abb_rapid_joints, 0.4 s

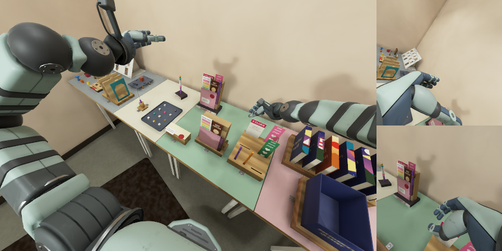R joints 132 7 18 85 -2 -4 19, 657 -64 245, 9 52 -85, 99 -13 2, 20, tips 13 25 104, 19 58 105, 5 57 105, -9 34 54. L joints 152 71 79 123 71 26 53, 511 304 552, 85 -52 -8, -51 -85 11, 81, tips 13 10 103, 18 -89 104, 3 -89 105, -11 -90 102. Torso joints 738. Base. Camera 129 30 673, 61 26 -75, 39 -92 0
T_ROB_R: MoveAbsJ [132.0,6.7,18.1,85.1,-1.8,-4.0,18.7], vmax, fine, tool0;
T_ROB_R: g_MoveTo 19.5;
T_ROB_R: Set_thumb [13.3,25.5,103.6];
T_ROB_R: Set_index [19.3,58.4,104.8];
T_ROB_R: Set_middle [5.4,56.8,105.0];
T_ROB_R: Set_ring [-8.5,33.9,54.4];
T_ROB_L: MoveAbsJ [151.7,71.2,78.7,123.4,71.0,26.3,53.0], vmax, fine, tool0;
T_ROB_L: g_MoveTo 80.6;
T_ROB_L: Set_thumb [12.6,10.3,103.3];
T_ROB_L: Set_index [17.8,-89.0,104.3];
T_ROB_L: Set_middle [3.4,-89.5,105.3];
T_ROB_L: Set_ring [-10.6,-90.1,102.1];
Set_torso [738.1];
Set_base [0.0,0.0,0.0];

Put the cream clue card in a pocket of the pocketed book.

T_ROB_R: MoveAbsJ [118.2,11.4,15.3,67.9,-8.5,-10.7,13.9], vmax, fine, tool0;
T_ROB_R: g_MoveTo 21.4;
T_ROB_R: Set_thumb [13.0,22.8,104.6];
T_ROB_R: Set_index [20.3,56.4,105.8];
T_ROB_R: Set_middle [5.4,56.3,105.2];
T_ROB_R: Set_ring [-8.5,33.9,55.5];
T_ROB_L: MoveAbsJ [151.8,71.3,78.7,123.4,70.9,26.2,53.0], vmax, fine, tool0;
Set_base [-0.2,0.1,0.0];
